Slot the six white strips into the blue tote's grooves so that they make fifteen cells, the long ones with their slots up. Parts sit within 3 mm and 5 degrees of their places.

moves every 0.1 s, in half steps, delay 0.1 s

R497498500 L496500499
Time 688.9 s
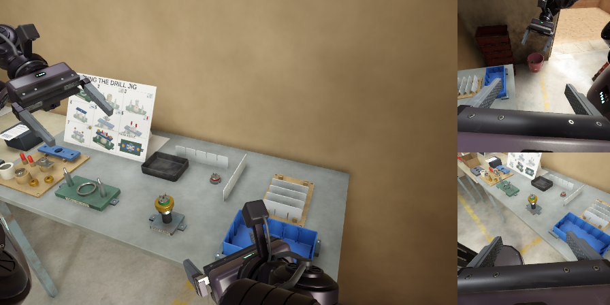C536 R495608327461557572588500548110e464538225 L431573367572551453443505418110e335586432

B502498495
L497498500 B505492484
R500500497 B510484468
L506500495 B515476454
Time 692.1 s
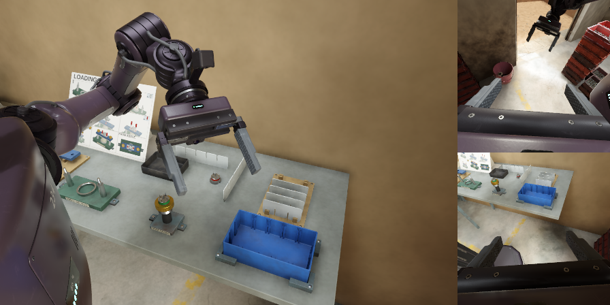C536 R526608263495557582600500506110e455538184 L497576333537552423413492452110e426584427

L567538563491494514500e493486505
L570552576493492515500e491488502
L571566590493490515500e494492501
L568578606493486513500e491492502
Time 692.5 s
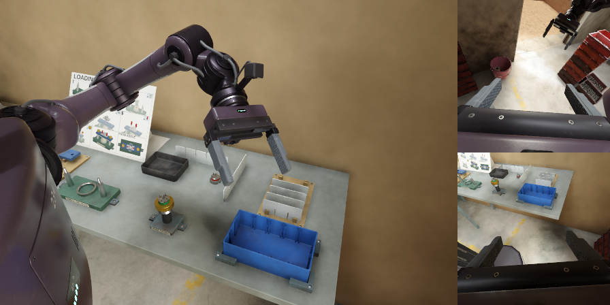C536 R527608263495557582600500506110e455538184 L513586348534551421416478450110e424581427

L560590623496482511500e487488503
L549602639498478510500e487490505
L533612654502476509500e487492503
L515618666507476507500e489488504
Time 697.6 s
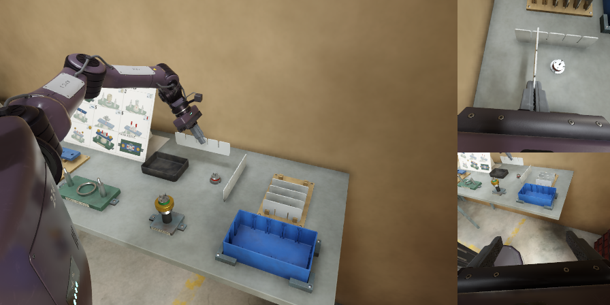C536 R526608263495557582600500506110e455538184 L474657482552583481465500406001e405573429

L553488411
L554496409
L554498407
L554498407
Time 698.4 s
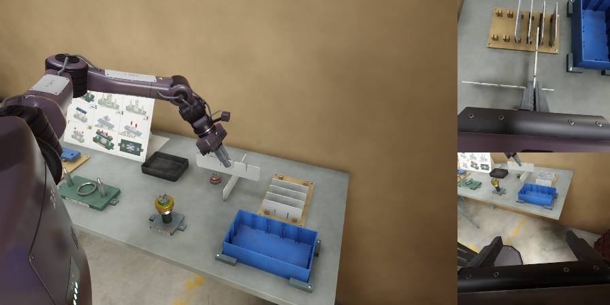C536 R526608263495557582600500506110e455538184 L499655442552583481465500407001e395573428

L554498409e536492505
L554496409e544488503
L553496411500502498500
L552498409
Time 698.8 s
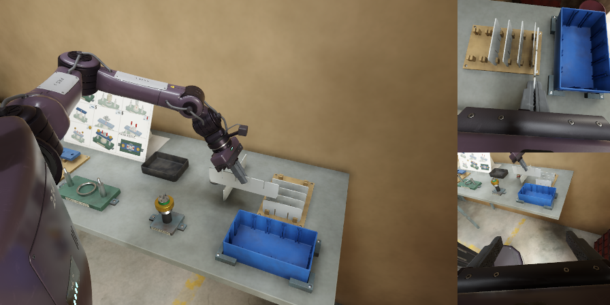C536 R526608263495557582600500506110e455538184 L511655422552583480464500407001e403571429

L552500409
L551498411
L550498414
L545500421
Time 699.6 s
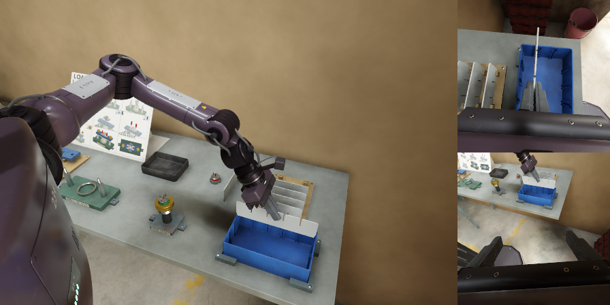C536 R527608263495557582600500506110e455538184 L531657389552583480464500407001e428572427

hold
L496500501
hold
hold
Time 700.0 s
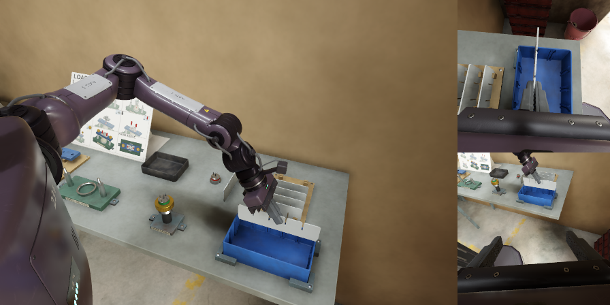C536 R526608263495557582600500506110e455537184 L532658388552583480464501407001e430572426

hold
L497500504
L495500505
hold
hold
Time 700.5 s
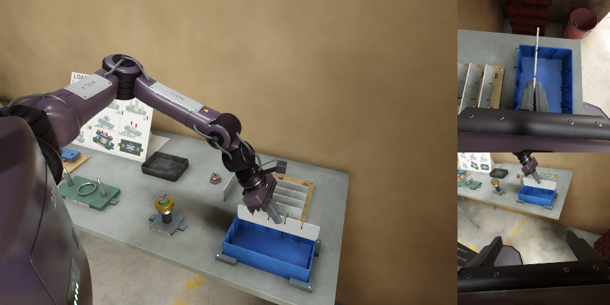C536 R527608263495557582600500506110e455537184 L532658388552583480464501407001e430572427

hold
L492500498
L486502497498500500500
L488506498
L494510499
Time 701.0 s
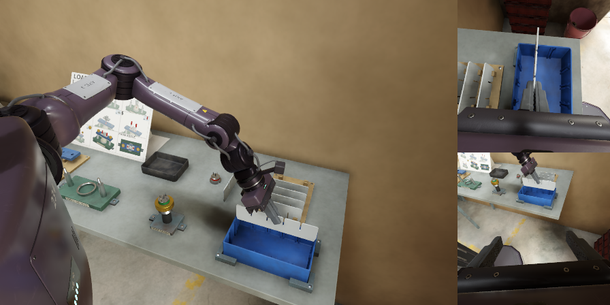C536 R527608263495557582600500506110e455537184 L531659388552583480464500407001e429573427

L498516502
L500520502
L498526500
L498528500
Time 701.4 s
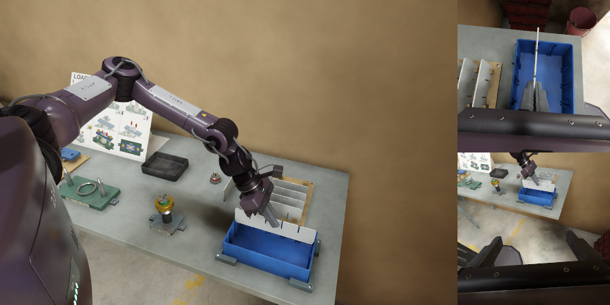C536 R527608263495557582600500506110e455537184 L530662388552583479464500407001e429574427

L498532500
L498534502
L496532501
L496530499
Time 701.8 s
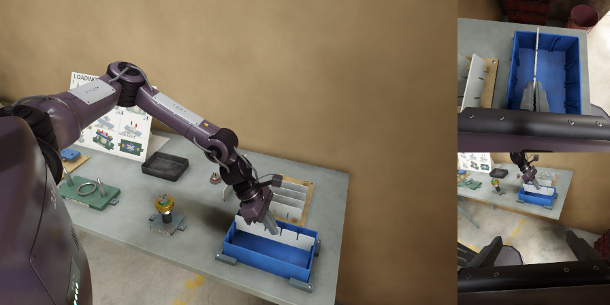C536 R527608263495557582600500506110e455537184 L530670388552583479464500407001e431577426

L498526500
L498518500
L498508502
L496504501
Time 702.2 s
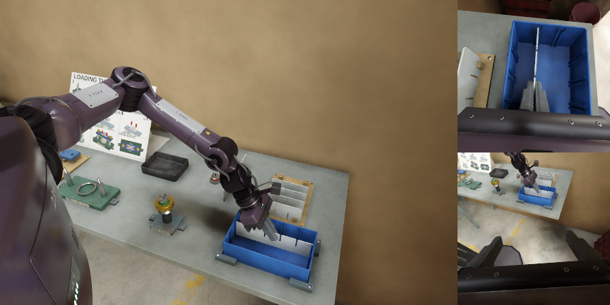C536 R527608263495557582600500506110e455537184 L530676388552583479464500407001e433580425

L496504501500500500500
hold
L496504501500500500521
L496502501
L496500501
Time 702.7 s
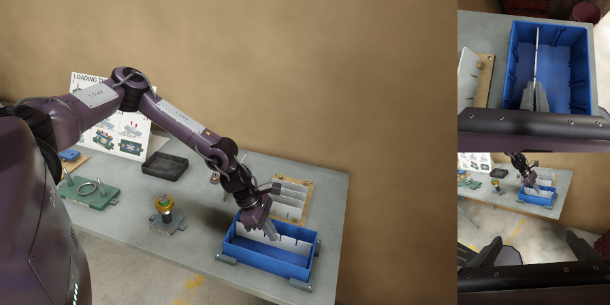C536 R526608263495557582600500506110e455538184 L530676388552583480464500407001e433580425

hold
hold
hold
hold
hold
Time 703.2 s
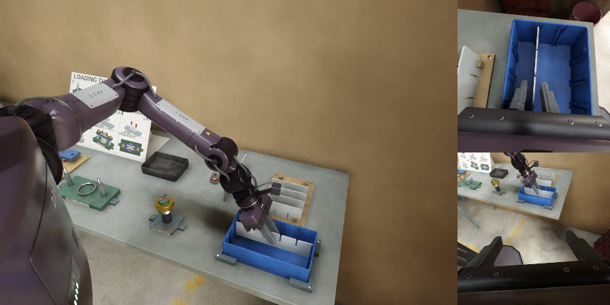C536 R526608263495557582600500506110e455537184 L530676388552583480464500407022e432580425

L498476500
L498450502500498500500e493474505
L496432507500486500500
L495426515500472500500
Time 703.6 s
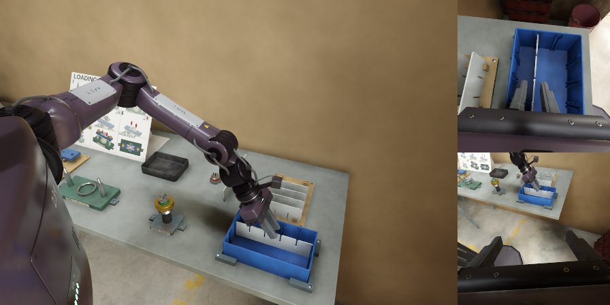C536 R527608263495557582600500506110e455538184 L530669388552583481466500406022e431577426

L489438532500466500500
L484456548500466500500
L480476559500464502500
L479490563500464500500
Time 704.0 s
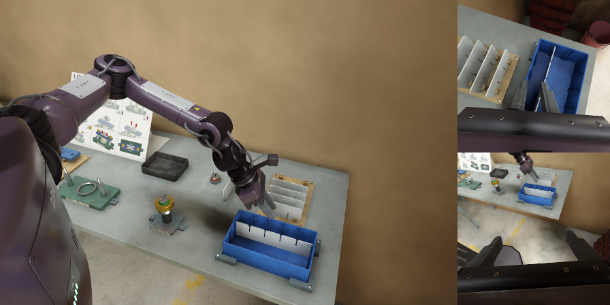C536 R526608263495557582600500506110e455538184 L528656397556583495491500400022e425573428

L477498561500464500500
L476500558500464500500
L476498556500464500500
L476498556500464500500
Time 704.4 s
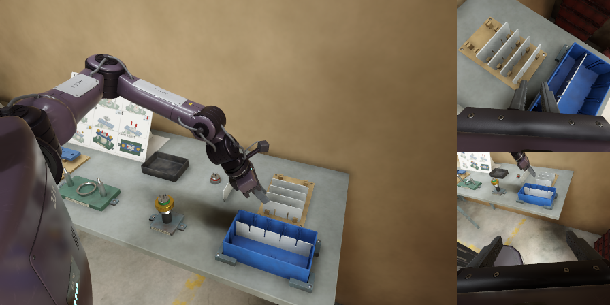C536 R527608263495557582600500506110e455538184 L523656410555583510519499402022e419573429

L478500557500464500500e498492502
L478500557502464502500e502496500
Re504504499 L478498557502466500500
L474502556500466500500e500498502
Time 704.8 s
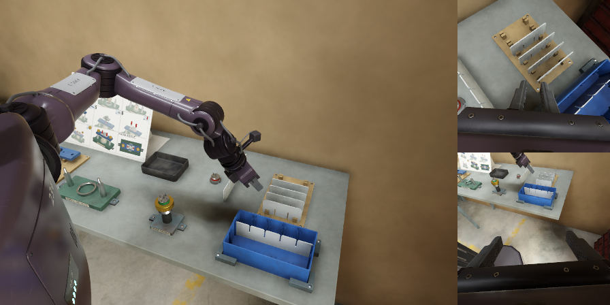C536 R527608263495557582600500506110e456536183 L518656423549583525545500411022e417573429

L474500556500464500500
L476492556500464500500
L472500557500464502500
L473500560500464500500
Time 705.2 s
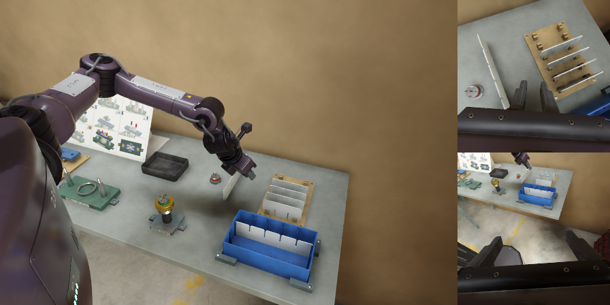C536 R526608263495557582600500506110e455538183 L513656436541584537568499427022e416573429

L473500560500464500500
L471500563500464502500
L470500565502466502500
L471502563502470500500
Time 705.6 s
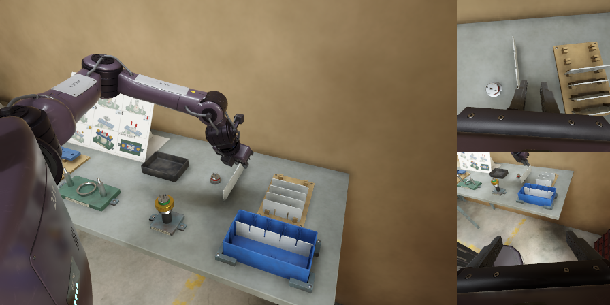C536 R526608263495557582600500506110e455538183 L507656450528584546586500448022e417573429

L475506552500476500500
L482510537500484500500e512496500
L490506518e508496500
hold
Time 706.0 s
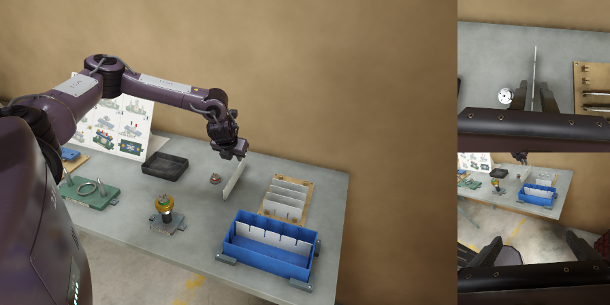C536 R526608263495557582600500506110e455538183 L503658460520584550593500462022e418573429

hold
L498498500
L498504500
L500524500
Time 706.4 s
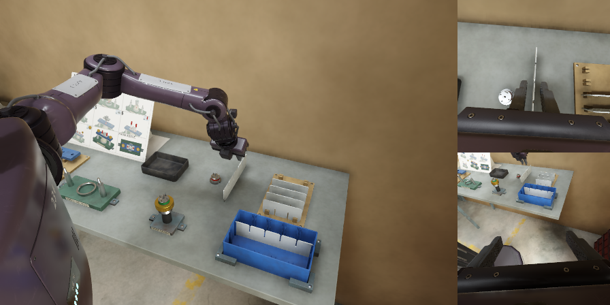C536 R526608263495557582600500506110e455538184 L503658460520584551593500462022e418573429

L504548501
L504562503500498500500
L500564500
L498554500
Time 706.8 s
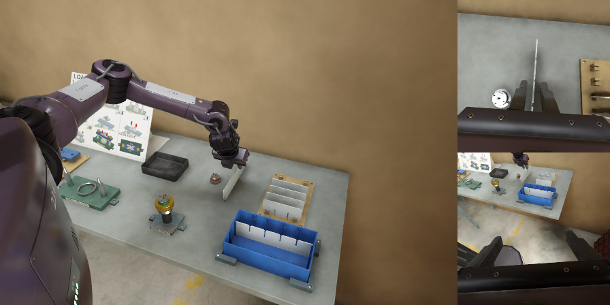C536 R527608263495557582600500506110e455538183 L504670461520584551593500463022e422576428

L498538500
L496518499
hold
L498498498
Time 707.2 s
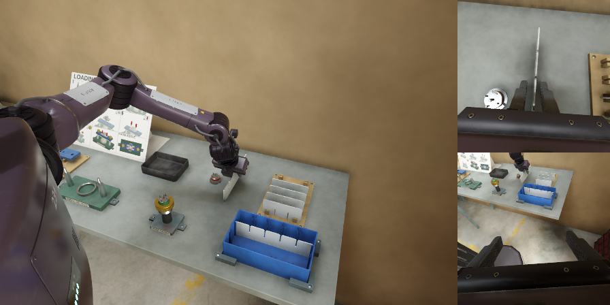C536 R526608263495557582600500506110e455538184 L503677461520584551593500463022e424580428

L500498498500500500478
hold
L498498500
hold
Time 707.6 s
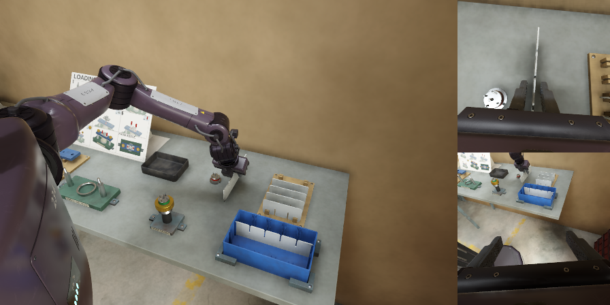C536 R526608263495557582600500506110e455538183 L504677461520584551593501463022e424580428

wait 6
L498498498
hold
hold
hold
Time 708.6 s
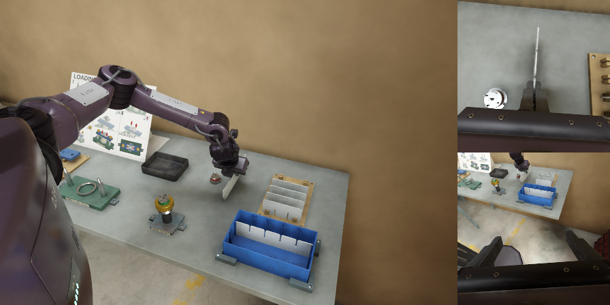C536 R526608263495557582600500506110e455538184 L503677461520584551593500463001e424580428

L498474498
L498448498
L498426500
L499418496500502500500e487470501
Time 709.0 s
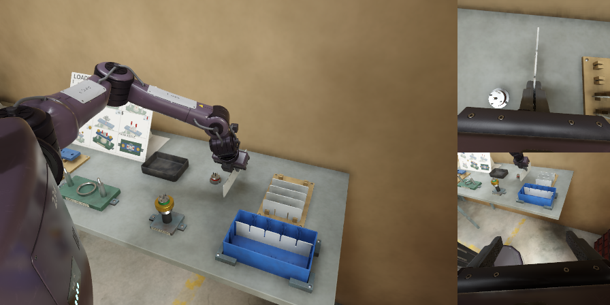C536 R527608263495557582600500506110e455538184 L503669460520584551593500463001e422578428

L506428471500514500500
L515450446500528500500
L520472435500534500500
L520490431500534500500
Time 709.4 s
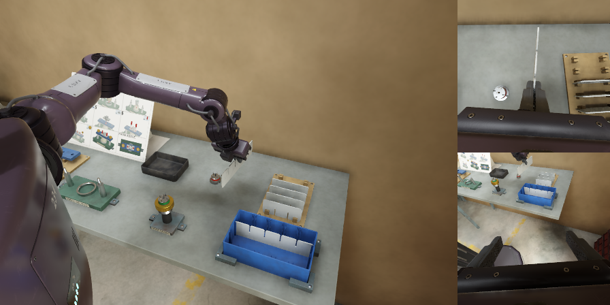C536 R526608263495557582600500506110e455538184 L506656452527584547586500450001e417573429

L520498433500534500500
L520500435500536500500
L517500438500538500500
L517498440498536500500
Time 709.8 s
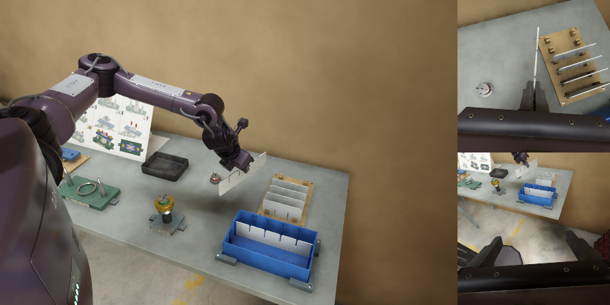C536 R527608263495557582600500506110e455538183 L511655437539584538569501428001e415573429

L517498440498536500500e500494500
L517498440500536498500
L515498440500536498500
L512500441498536500500
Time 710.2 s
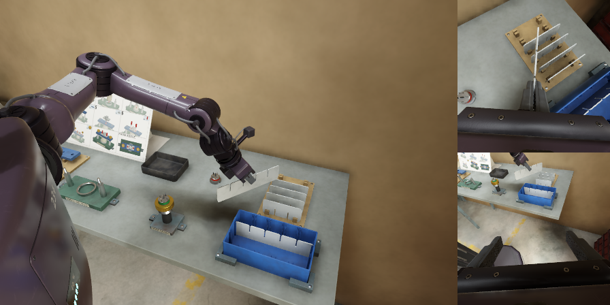C536 R526608263495557582600500506110e455538183 L515655424548584526547500412001e414572429

L514498442498536500500
L514500442500536500500
L514500442500536500500
L515498440500536500500
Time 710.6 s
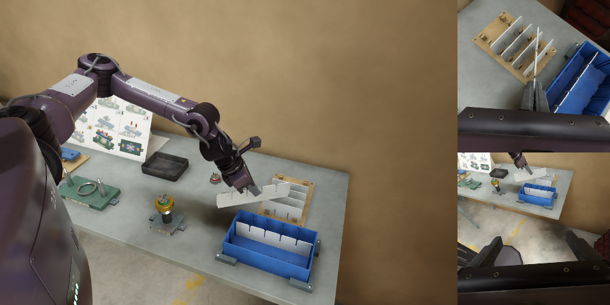C536 R526608263495557582600500506110e455538183 L518655411553584511520500402001e414573429

L513498437500536500500
L513498435498534500500e525496497
L514498433498534500500e530494494
L514498431500536498500e535496497
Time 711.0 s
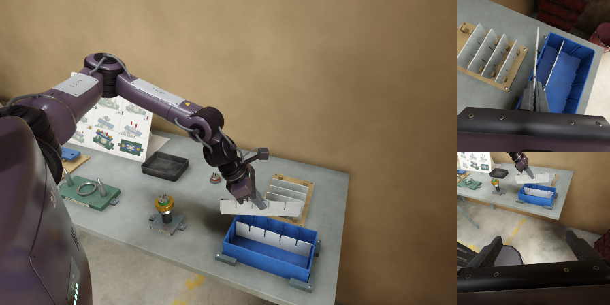C536 R526608263495557582600500506110e455538183 L522655397554584496493500400001e418572429

L515500430500534500500
L514502431500532500500
L511512445500524500500
L508516463498514500500
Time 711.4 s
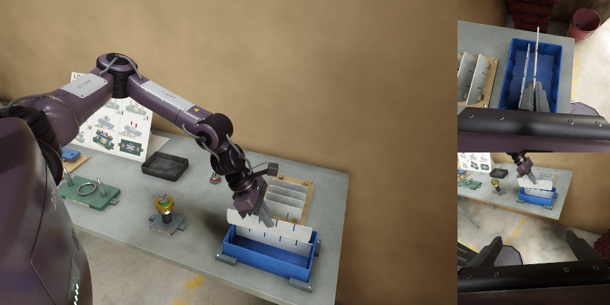C536 R527608263495557582600500506110e455538184 L526656382551584483468500405001e427572427

L502510482498506500500
hold
hold
hold
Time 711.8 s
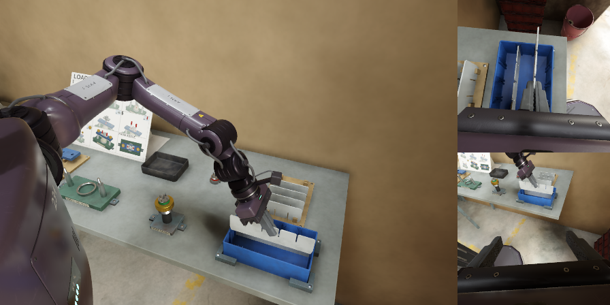C536 R527608263495557582600500506110e455538184 L527658378551584480464500407001e430573427

hold
hold
L498506502
L498514502
L498518502500502498500
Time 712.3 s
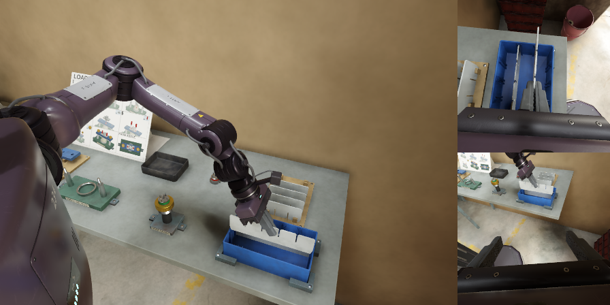C536 R527608263495557582600500506110e455538183 L527659378551584480464499407001e430573427

L498520500
L496526501
L498528502
L498532502
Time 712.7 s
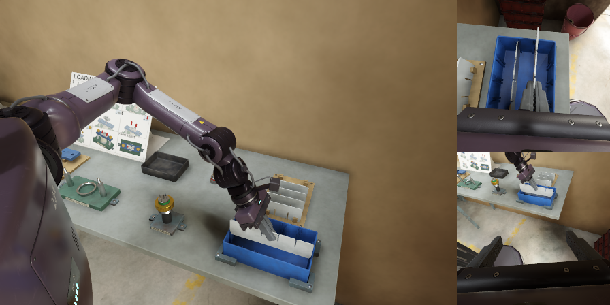C536 R527608263495557582600500506110e455538183 L527664378551584480463500407001e431576426

L498536500
L498534500
L498528500
L496524501
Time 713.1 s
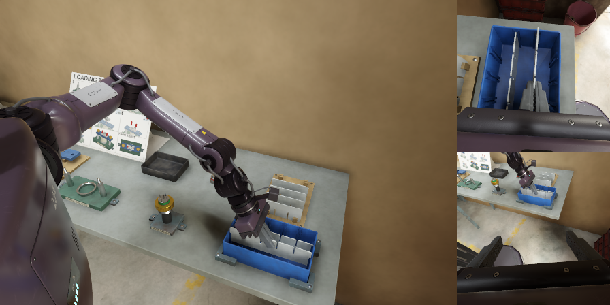C536 R527608263495557582600500506110e455538183 L527672378551584480463500407001e433579425

L496518499
L498510500
hold
hold
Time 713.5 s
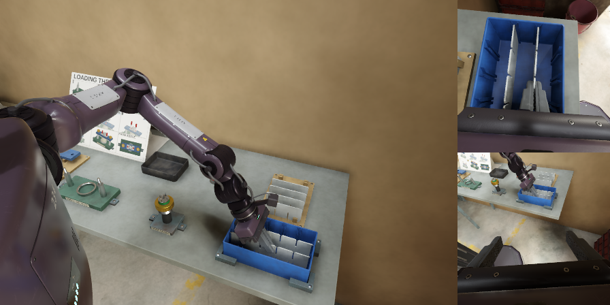C536 R526608263495557582600500506110e455538184 L527676378551584480463500407001e434581425

hold
L498500502500500500521
L498498502
hold
hold
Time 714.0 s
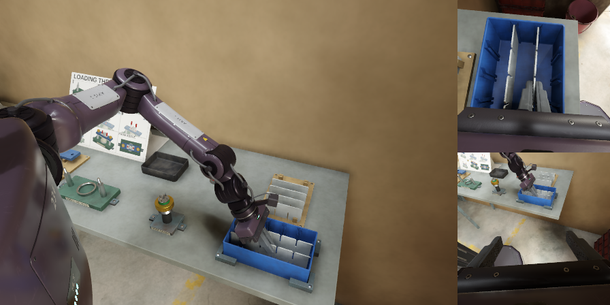C536 R527608263495557582600500506110e455538183 L527676378551584480463500407011e434581425

hold
hold
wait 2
L498474500e500484502
L498448502e491472506
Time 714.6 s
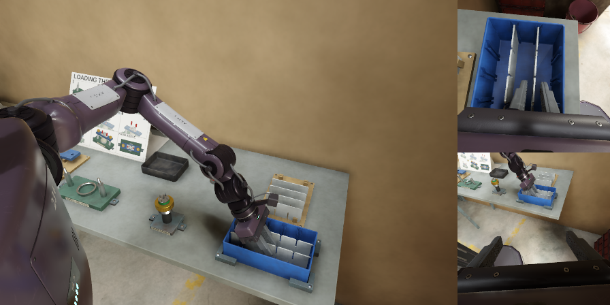C536 R527608263495557582600500506110e455538184 L527676378551584480463500407022e434581425

L501432513e486466507
L506428528e487468505
L519448557
L530474584
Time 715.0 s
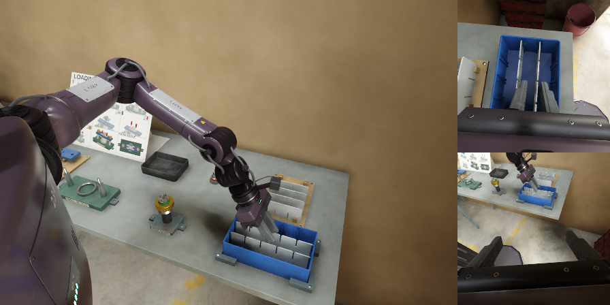C536 R526608263495557582600500506110e455538183 L528662381551584480463500407022e430574426

L535490597500500502500
L533498597
L529500586
L524500572
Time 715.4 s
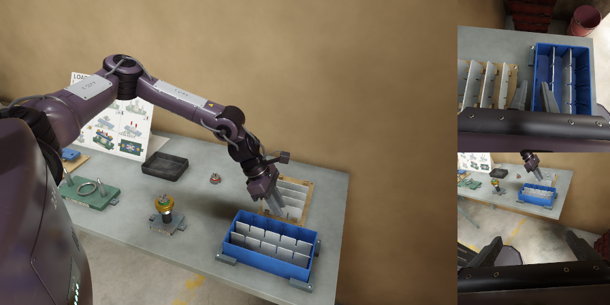C536 R527608263495557582600500506110e455538184 L535659401550584480463499407022e431572426

L517506555
L510510539
L504508519
hold
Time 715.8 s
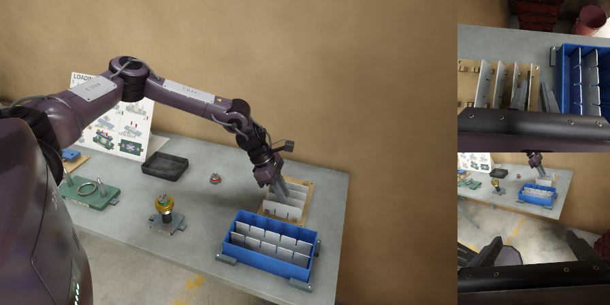C536 R526608263495557582600500506110e454538184 L540661414550584480463499407022e434573425

hold
hold
L498516500
L498534500
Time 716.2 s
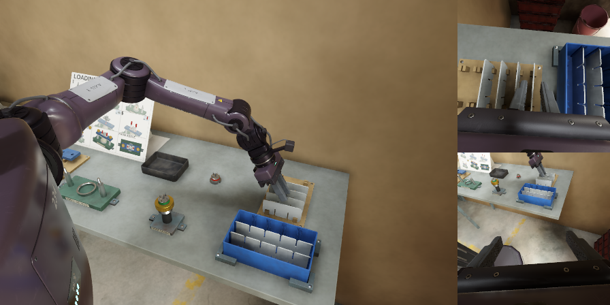C536 R526608263495557582600500506110e454538184 L540661415550584480463500407022e434574425

L496544501
L498542500
L498534500
L496524499
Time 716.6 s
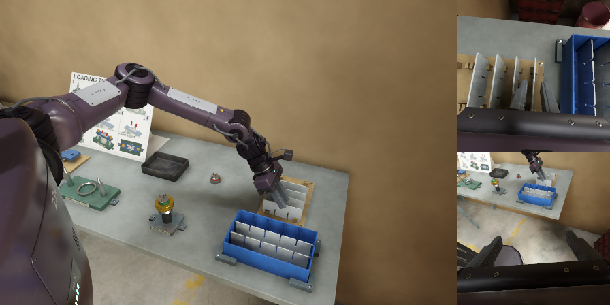C536 R527608263495557582600500506110e455538184 L540670415550584480463500407022e437578424

L496512499
hold
hold
L498498500502498500478
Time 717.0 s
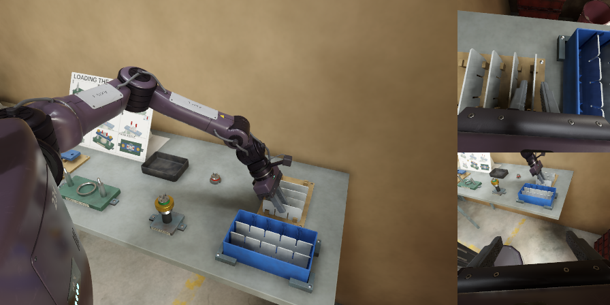C536 R526608263495557582600500506110e454538184 L540673415550584480463500407022e437579424

hold
L498498500500500500500
hold
hold
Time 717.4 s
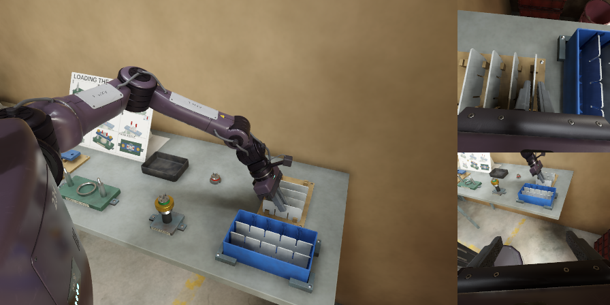C536 R527608263495557582600500506110e454538184 L540673415550584481464500407004e437579424

hold
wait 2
L498476502
L498452502
L498440500500498500500
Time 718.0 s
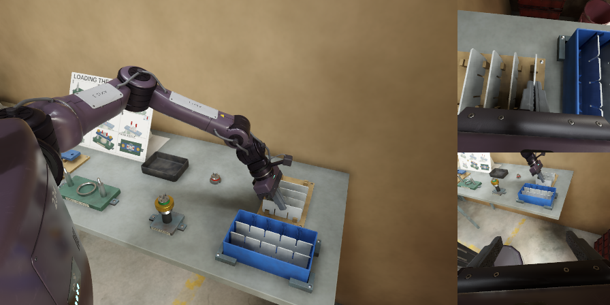C536 R527608263495557582600500506110e454538184 L540672415550585481464500407001e437578424

L498438500500494500500
L499446494500482500500e491476504
L500458490500470500500e493482505
L502470482500466500500e498490502
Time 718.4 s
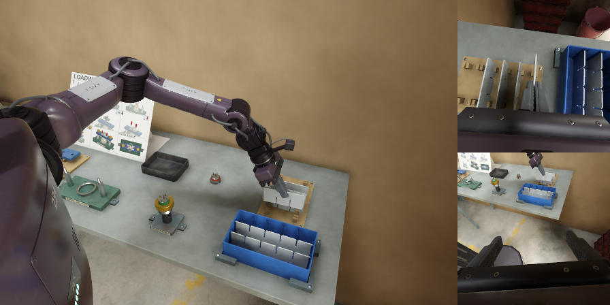C536 R526608263495557582600500506110e455538184 L540659414551584485471500404001e433573425

L503480476500466500500
L504488472500466500500
L502492472500466500500
L502496472500466500500
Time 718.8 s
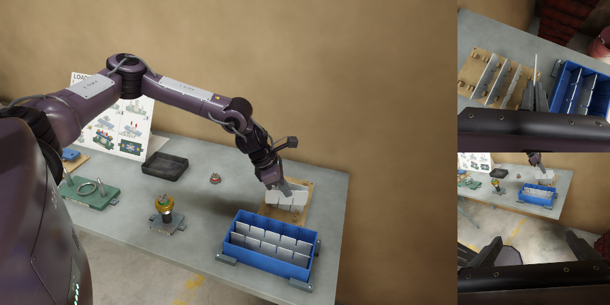C536 R526608263495557582600500506110e455538184 L541654410554584498497500400001e434572425

L501498474500466500500
L501500474500466500500
L501498476500466498500
L499500475500466500500
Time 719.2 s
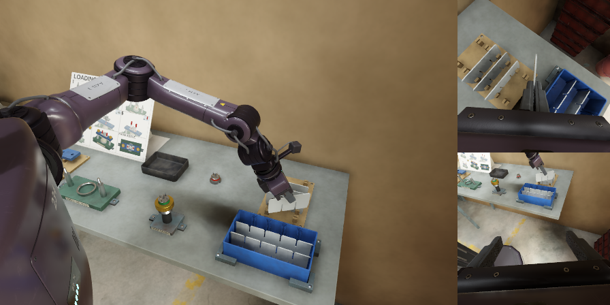C536 R527608263495557582600500506110e455538184 L542654404552584513523500403001e439572423

L499498475500466500500
L499498475500466500500
L499498475500466500500
L499500475500466500500
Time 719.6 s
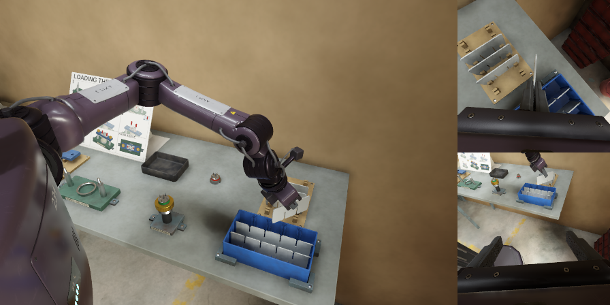C536 R527608263495557582600500506110e455538184 L542654398547584526548500412001e448573419

L497500475500464500500
L497498473500464500500e556498455
L498498471500466500500e556490448
L498500471500466500500e556488446
